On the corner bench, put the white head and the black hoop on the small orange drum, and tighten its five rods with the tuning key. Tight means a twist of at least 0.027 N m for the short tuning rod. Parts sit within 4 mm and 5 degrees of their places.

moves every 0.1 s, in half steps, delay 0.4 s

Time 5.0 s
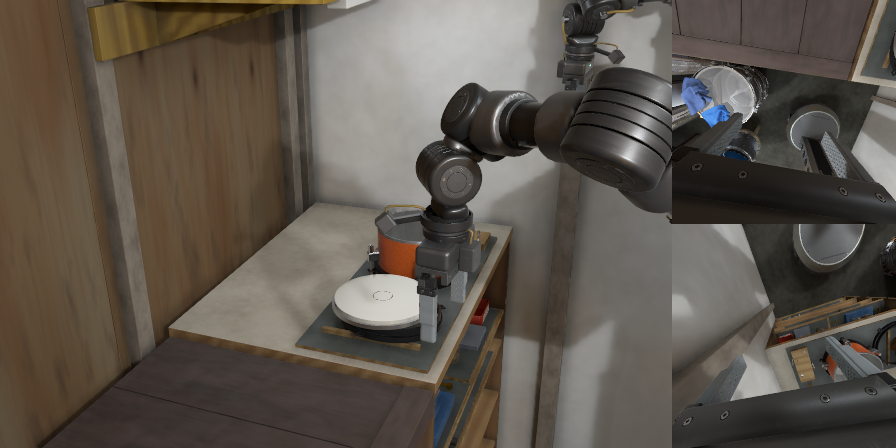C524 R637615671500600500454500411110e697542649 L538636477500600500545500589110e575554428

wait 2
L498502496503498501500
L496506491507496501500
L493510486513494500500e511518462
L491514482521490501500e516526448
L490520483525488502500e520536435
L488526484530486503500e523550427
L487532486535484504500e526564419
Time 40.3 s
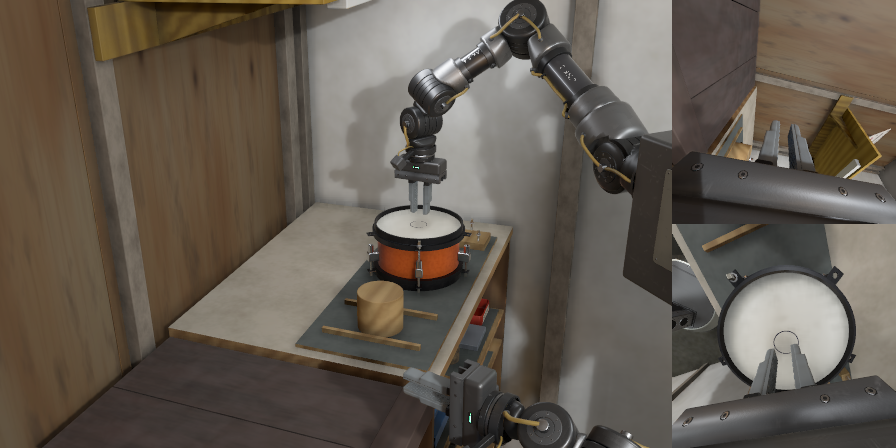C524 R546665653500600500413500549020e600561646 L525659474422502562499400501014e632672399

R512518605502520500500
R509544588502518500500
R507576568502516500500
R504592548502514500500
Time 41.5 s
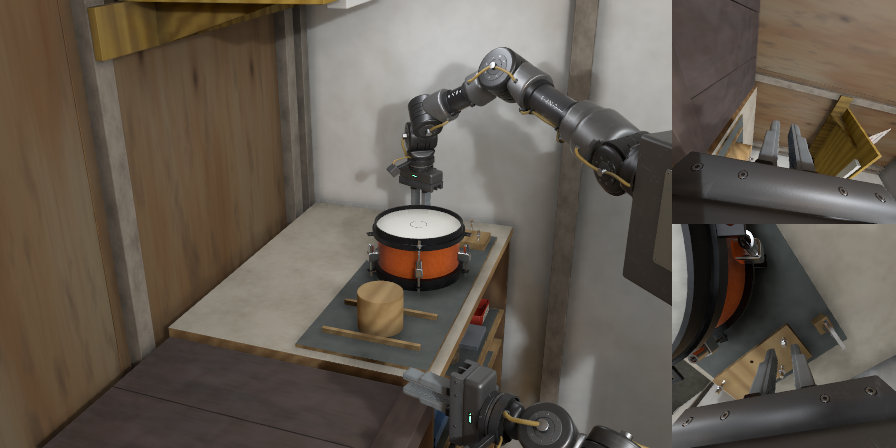C524 R551688697501600500432501573020e594587656 L525659474422502562498400501014e632672399

hold
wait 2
R500512500500504500500
R500522500500508500500
R500528500
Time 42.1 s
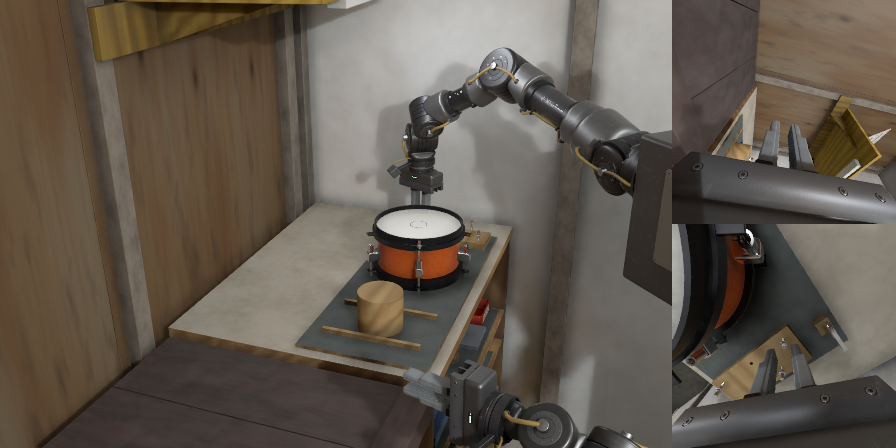C524 R551688697500600500432500573020e594588657 L525659474422502562499400501014e632672399

R500524500
R502518500
hold
hold
R500500498500500500480
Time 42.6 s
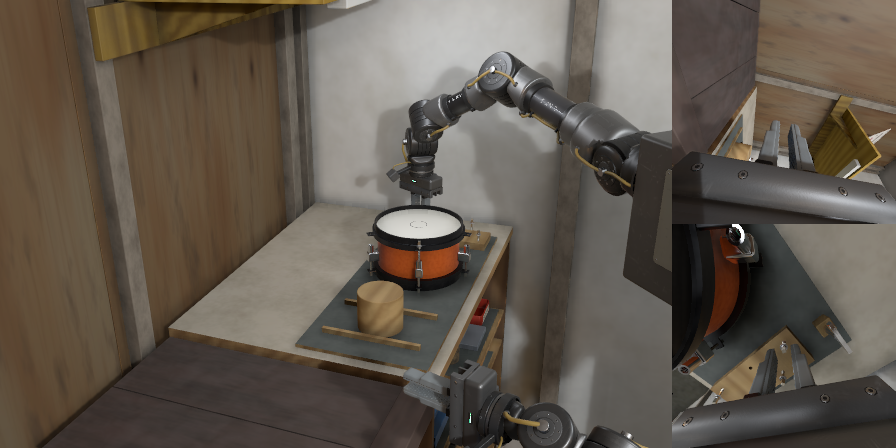C524 R551692697500600500435500576020e594591657 L525659474422502562499400501014e632672399

hold
hold
hold
hold
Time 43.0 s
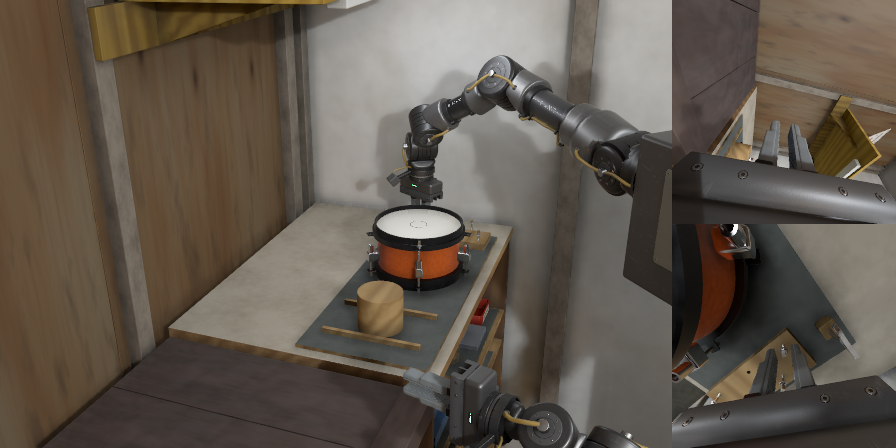C524 R551694697500600500435500576020e594592658 L525659474422502562499400501014e632672399

hold
hold
hold
R500486500
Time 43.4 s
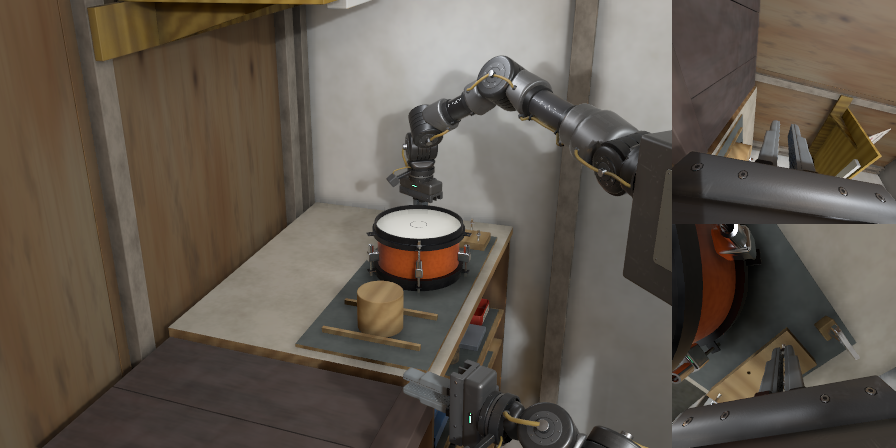C524 R551694697500600500435500576004e593592658 L525659474422502562499400501014e632672399

R500468500
R500440500
R500416498
R494398489500502500500
R487390477500504500500
R482390470500508500500
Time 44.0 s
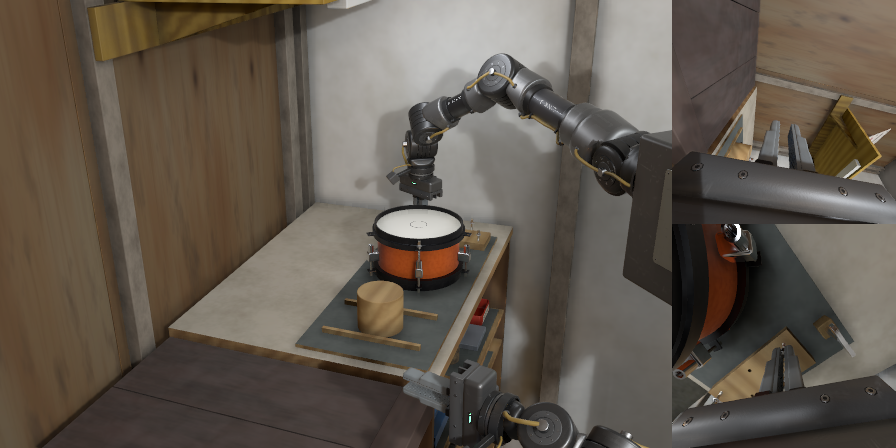C524 R551691697500600500435500576004e594590657 L525659474422502562498400501014e632672399

R477394463498510500500
R467424446498510498500
R454456425500510498500e485470474
R442484411500510500500
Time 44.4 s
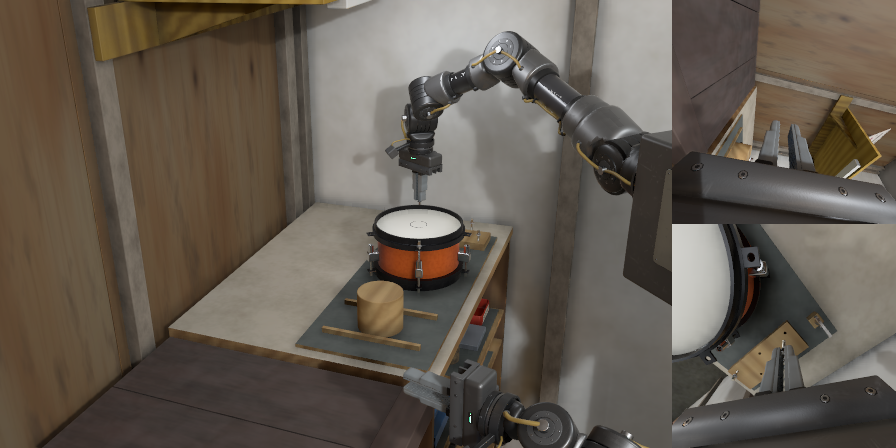C524 R550672695500600500436500577004e595577653 L525659474422502562499400501014e632672399

R435494404500510500500
R437500401498510500500
R434500398498510500500
R436500397500510500500
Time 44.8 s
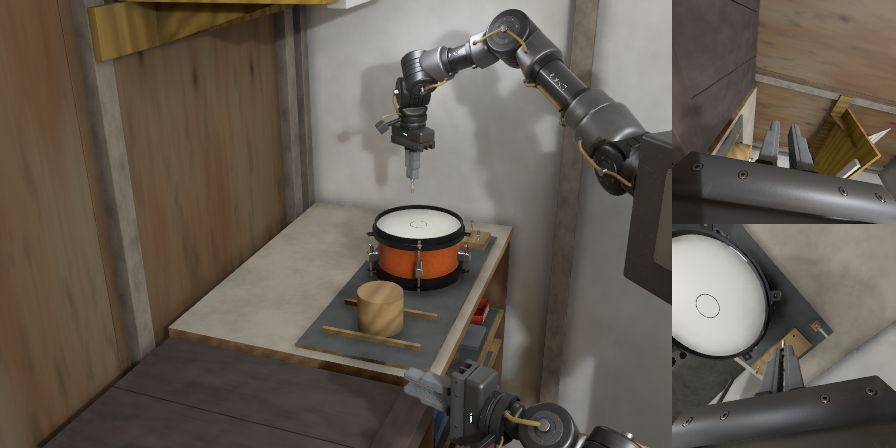C524 R543656684500600500441500581004e594566647 L525659474422502562499400501014e632672399

R437502401500508500500
R444506412500506502500
R455512431498506502500
R473516459
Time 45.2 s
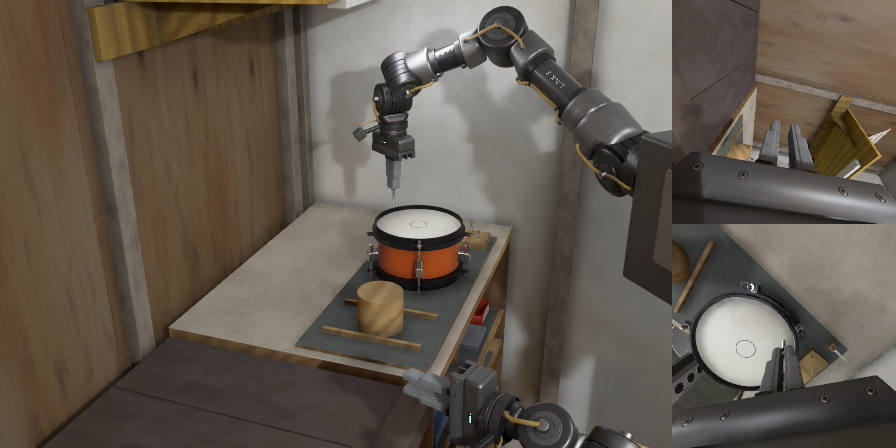C524 R530656664501600500447500585004e587564641 L525659474422502562498400501014e632672399

R490520483
R498514496
hold
hold
